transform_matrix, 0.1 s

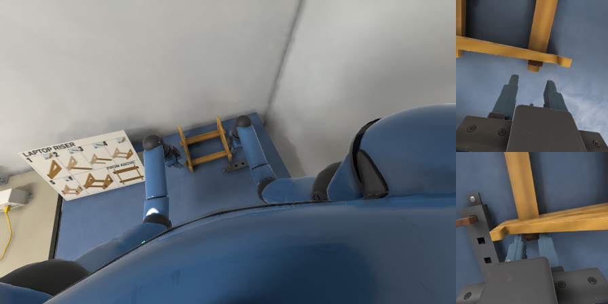R 500 -177 49, 0 22 -98, 100 1 0, 23. L 499 117 74, 0 -22 -98, -100 -1 0, 42. Base. Camera 91 -20 851, 44 -14 -89, -31 -95 0
right matrix: -0.006 1.000 0.000 0.500 0.975 0.006 0.220 -0.177 0.220 0.002 -0.976 0.049; gripper: 0.023
left matrix: 0.014 -1.000 -0.001 0.499 -0.976 -0.014 -0.218 0.117 0.218 0.004 -0.976 0.074; gripper: 0.042
base: 0.000 0.000 0.000

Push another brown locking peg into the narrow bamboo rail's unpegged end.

right matrix: -0.006 1.000 0.002 0.500 0.976 0.005 0.220 -0.178 0.220 0.003 -0.976 0.045; gripper: 0.000
